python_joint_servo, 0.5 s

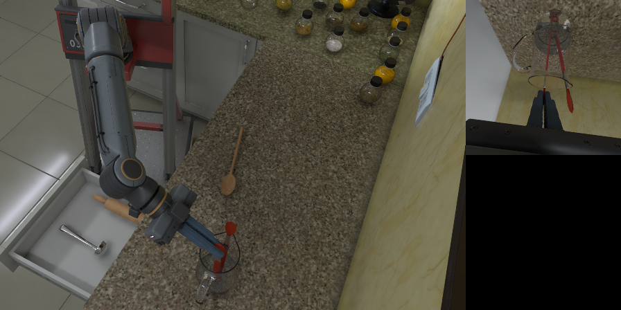R joints -19 46 56 57 51 -77, 860 454 1087, 30 79 -54, -93 36 1, 4. Torso joints 540. Camera 1206 435 1956, -58 3 -82, -6 99 8
arm.servo_j([-0.325, 0.801, 0.981, 0.999, 0.886, -1.350])
arm.gripper.move(0.004)
torso.move(0.540)

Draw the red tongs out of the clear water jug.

arm.servo_j([-0.319, 0.806, 0.923, 0.978, 0.926, -1.307])
arm.gripper.move(0.001)
